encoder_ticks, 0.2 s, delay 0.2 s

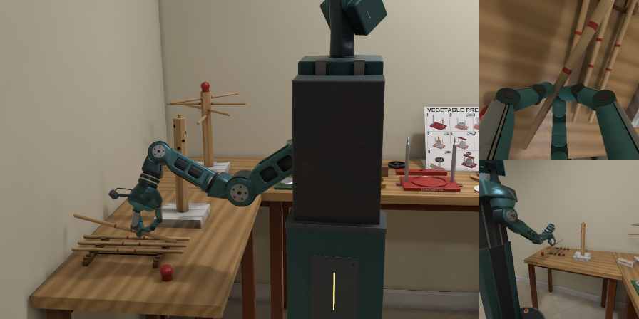R joints -88 48 71 30 -99 104, 69 585 111, 19 21 -96, 97 -20 15, 7, tips 0 -18 153, 8 4 149, -8 4 148. Torso joints 618. Base. Camera -1475 -69 778, 94 21 -27, 21 -98 -3
1041,2591,2853,2384,923,3233,7,0,-18,153,8,4,149,-8,4,148,618,0,0,2048

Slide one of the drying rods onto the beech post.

1075,2511,3044,2426,987,3367,0,0,-4,146,2,0,145,-2,1,145,618,0,0,2048
